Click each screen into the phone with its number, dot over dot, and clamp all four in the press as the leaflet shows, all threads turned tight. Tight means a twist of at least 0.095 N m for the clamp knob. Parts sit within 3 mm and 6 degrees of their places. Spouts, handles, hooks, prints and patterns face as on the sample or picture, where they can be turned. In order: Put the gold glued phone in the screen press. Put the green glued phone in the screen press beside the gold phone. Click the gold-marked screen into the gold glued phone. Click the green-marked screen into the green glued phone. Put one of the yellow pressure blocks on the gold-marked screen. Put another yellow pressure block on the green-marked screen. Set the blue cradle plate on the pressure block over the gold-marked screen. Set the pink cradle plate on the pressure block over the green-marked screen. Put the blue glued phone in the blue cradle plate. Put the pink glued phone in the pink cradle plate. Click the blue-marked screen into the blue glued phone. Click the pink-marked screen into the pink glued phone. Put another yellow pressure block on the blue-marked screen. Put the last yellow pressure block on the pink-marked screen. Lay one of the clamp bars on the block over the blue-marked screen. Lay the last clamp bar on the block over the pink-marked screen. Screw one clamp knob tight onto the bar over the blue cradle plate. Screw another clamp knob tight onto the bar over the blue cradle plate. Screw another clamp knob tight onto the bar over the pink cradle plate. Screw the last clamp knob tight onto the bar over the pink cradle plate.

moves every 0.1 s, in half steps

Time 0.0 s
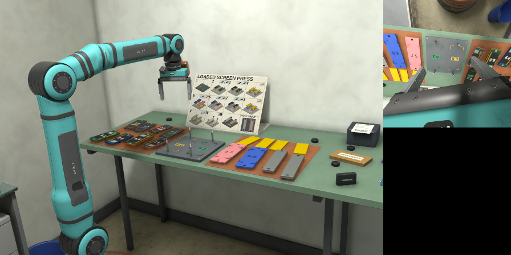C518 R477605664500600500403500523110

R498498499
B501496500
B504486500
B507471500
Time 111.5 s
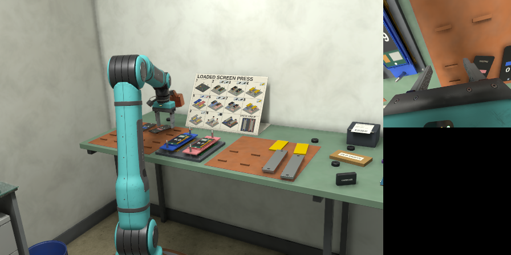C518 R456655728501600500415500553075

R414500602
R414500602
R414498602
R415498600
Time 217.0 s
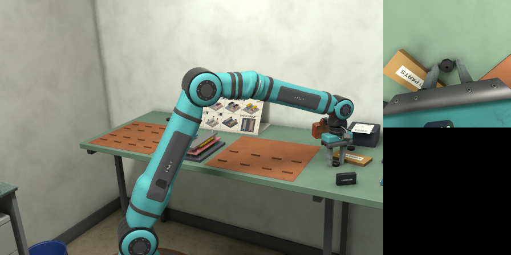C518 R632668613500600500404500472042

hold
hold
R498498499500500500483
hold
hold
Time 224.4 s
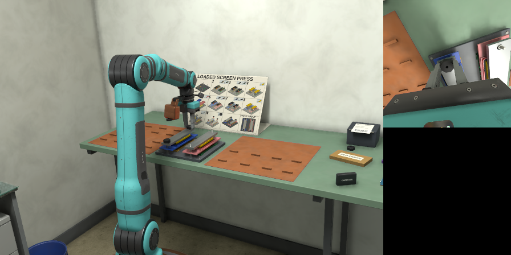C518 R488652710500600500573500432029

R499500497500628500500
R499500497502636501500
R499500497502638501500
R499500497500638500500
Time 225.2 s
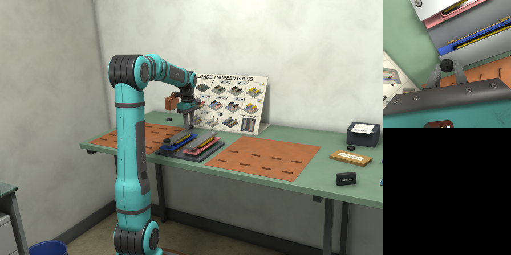C518 R488652710500600500426500433029

R499498497501638498500
R499498497501638498500
R499498497500638500500
R499498497500638500500
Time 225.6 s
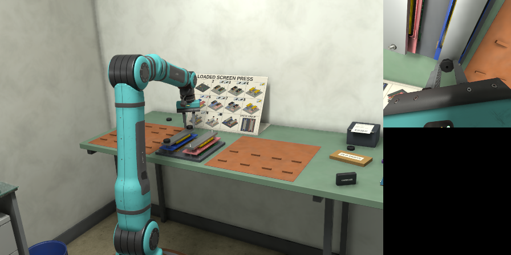C518 R488652710499600500400499510029

R499498497500638500500
R499498497498638499500
R499498497498638499500
R499498497498638499500
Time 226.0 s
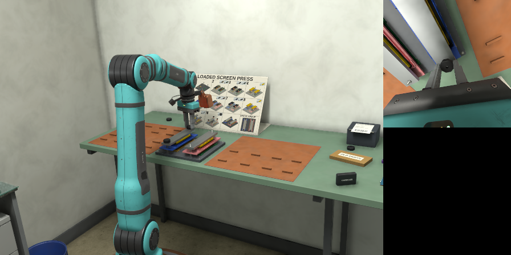C518 R488652710500600500441500581029

R499498497500638500500
R499498497500638500500
R499498497498636499500
R499498497498636499500
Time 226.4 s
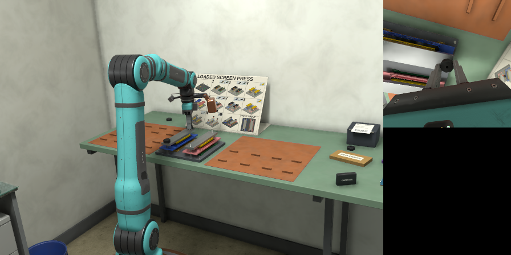C518 R488652710500600500521500598029

R499498497500636500500
R499498497500638500500
R499498497499636502500
R499498497499636502500
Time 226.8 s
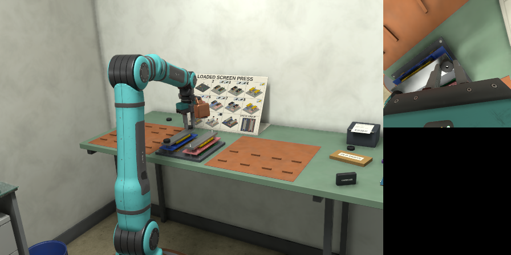C518 R488652710500600500586500550029

R499498497499636502500
R499498497500628500500
R499498497499590502500
R499498497499546502500
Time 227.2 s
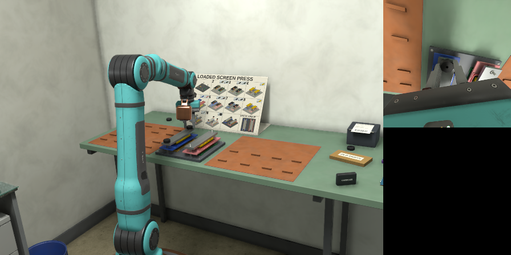C518 R488652710500600500599500484029

hold
hold
hold
R499498497500488500510
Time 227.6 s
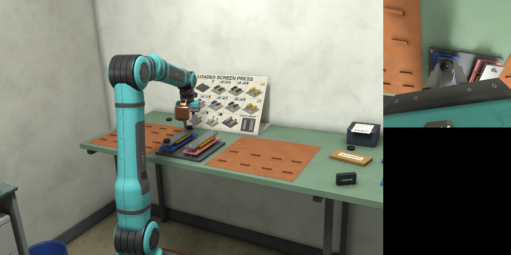C518 R488652710500600500598500481031

R499498497500470500500
R498498499500432500500
R498498499500396500500
R498498499500372500500
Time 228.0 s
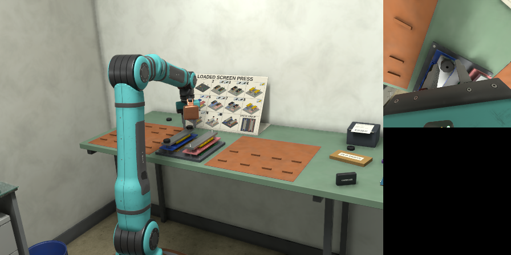C518 R488653710500600500597500525039

R499498497500364500500
R501498498500364500500
R501498498500364500500
R500498500500364500500
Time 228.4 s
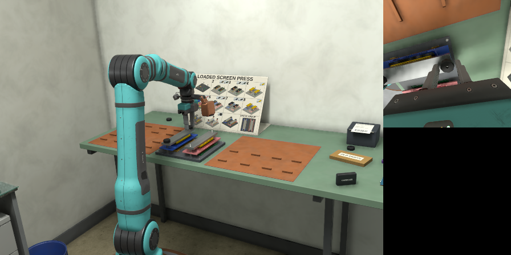C518 R488653710500600500547500589039

R498498499500362500500
R498498499500362500500
R499496497502362501500
R499496497502364501500
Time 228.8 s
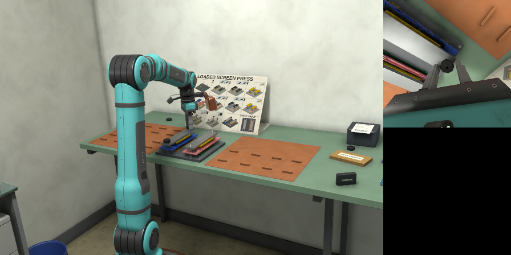C518 R488653710500600500465500594039

R499496497502364501500
R499498497500364500500
R501498498500364500500
R501498498500364500500
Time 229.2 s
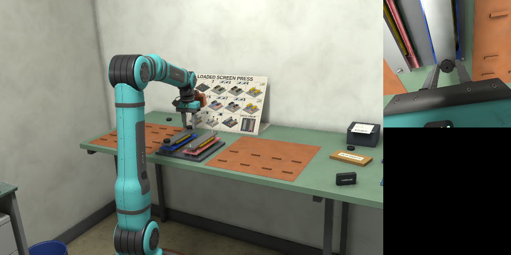C518 R488653710500600499407500537039

R500498500502364501500
R498498499502362501500
R499498497502362501500
R499498497500362500500
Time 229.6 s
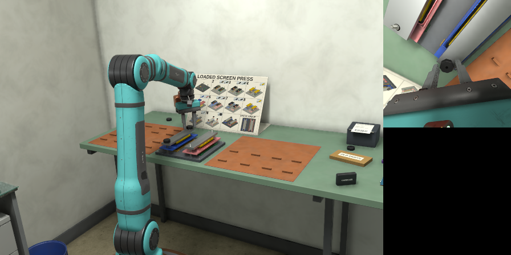C518 R488653710500600500411500455039

R501498498500364500500
R500498500500364500500
R501496498500364500500
R499496497500364500500
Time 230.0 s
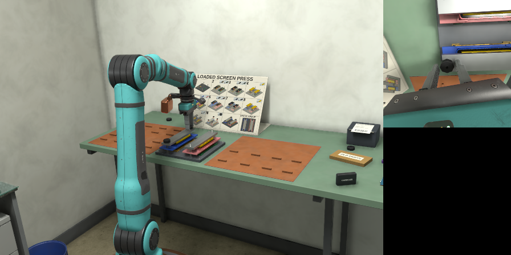C518 R488653710500600501473501404039

R499498497498364499500
R498498499498364499500
R498498499498362499500
R498498499500362500500
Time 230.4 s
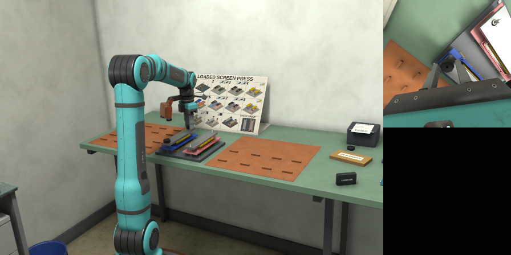C518 R488653710500600500553500415039

R499498497500370500500
R501498498500410500500
hold
R500498500498488499500
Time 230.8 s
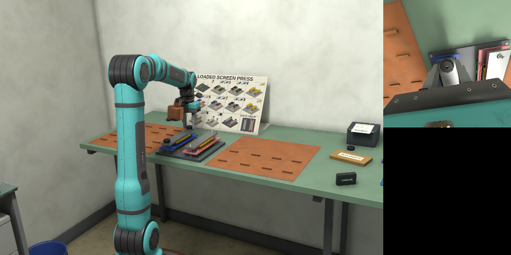C518 R488653710500600500588500452039

R498498499498498499486
R499498497500500500500
R499496497
hold
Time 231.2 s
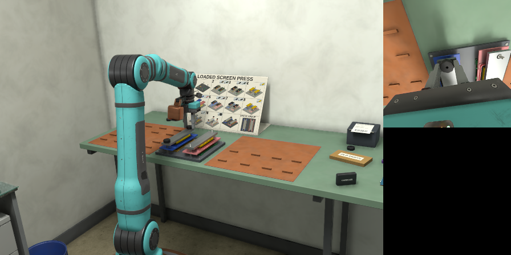C518 R488653710500600500588500452031

R499496497500508500500
R499496497500548500493
R499496497500592500500
R499496497500624500500
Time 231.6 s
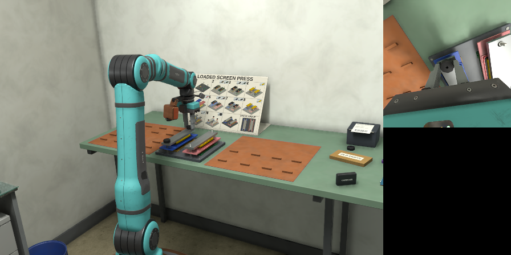C518 R488653710500600500567500426031

R499496497500634500500
R499496497500636500500
R499496497500636500500
R499496497500636500500
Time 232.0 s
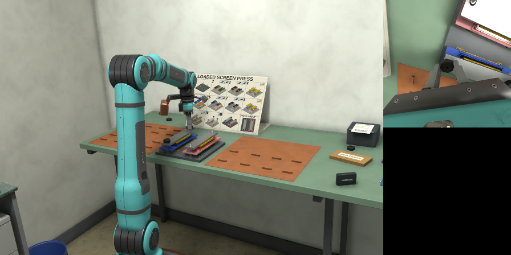C518 R488653710500600500491500400031

R499496497500638500500
R499496497500638500500
R499496497500638500500
R499496497500636500500
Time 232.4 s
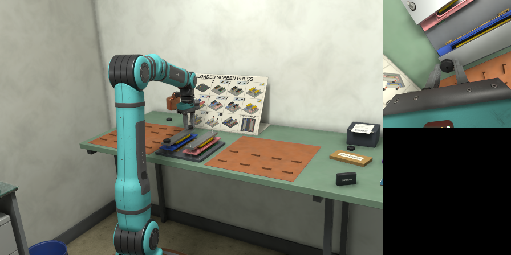C518 R488653710500600500420500440031

R499496497500636500500
R499496497500638500500
R499496497500638500500
R499496497500638500500
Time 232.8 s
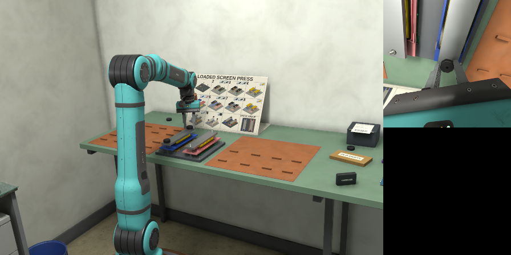C518 R488653710500600500402500519031

R499496497500636500500
R499496497500636500500
R499496497500636500500
R499496497500638500500
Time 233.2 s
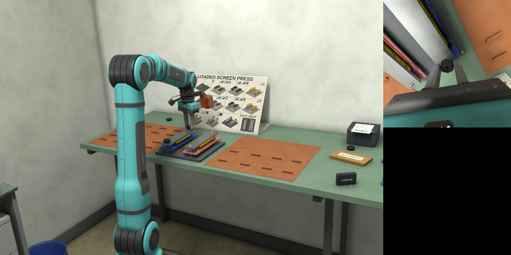C518 R488653710500600500448500585031

R499498497500638500500
R499496497500636500500
R499496497500636500500
R499496497500636500500
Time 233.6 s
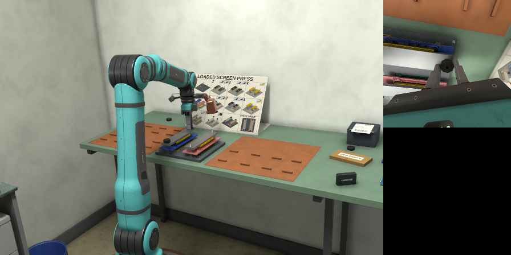C518 R488653710500600500529500596031

R499496497500636500500
R499496497500636500500
R499496497500636500500
R499496497500636500500
